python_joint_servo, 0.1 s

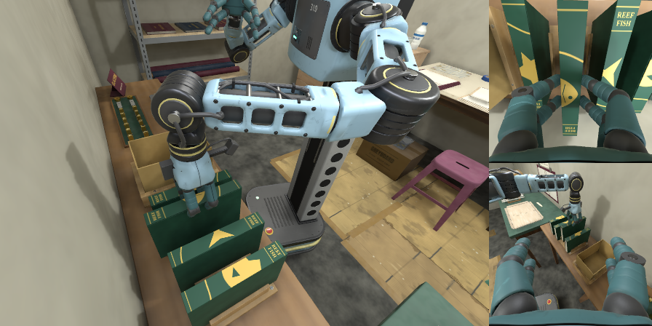R joints 41 18 -30 139 63 -84 98, 363 56 422, 27 86 -43, 95 -30 1, 112, tips 19 -66 131, 19 66 131, -19 66 131, -19 -66 131. L joints 68 66 -68 82 81 -91 -59, 506 429 185, 0 0 -100, -29 96 0, 21, tips 19 19 130, 19 -18 131, -19 -19 131, -19 19 131. Torso joints 780. Base. Camera 498 721 556, -21 -71 -68, -97 23 6
right.servo_j([0.724, 0.307, -0.521, 2.421, 1.091, -1.458, 1.704])
right.gripper.move(0.112)
right.move_thumb(0.019, -0.066, 0.131)
right.move_index(0.019, 0.066, 0.131)
right.move_middle(-0.019, 0.066, 0.131)
right.move_ring(-0.019, -0.066, 0.131)
left.servo_j([1.195, 1.144, -1.186, 1.424, 1.413, -1.589, -1.023])
left.gripper.move(0.021)
left.move_thumb(0.019, 0.019, 0.130)
left.move_index(0.019, -0.018, 0.131)
left.move_middle(-0.019, -0.019, 0.131)
left.move_ring(-0.019, 0.019, 0.131)
torso.move(0.780)
base.move(0.000, 0.000, 0.000)

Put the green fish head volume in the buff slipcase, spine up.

right.servo_j([0.722, 0.308, -0.520, 2.423, 1.091, -1.458, 1.704])
left.servo_j([1.290, 1.144, -1.137, 1.435, 1.430, -1.731, -1.018])
left.gripper.move(0.007)
left.move_thumb(0.019, -0.002, 0.121)
left.move_index(0.019, 0.016, 0.112)
left.move_middle(-0.019, 0.014, 0.113)
left.move_ring(-0.019, -0.014, 0.112)
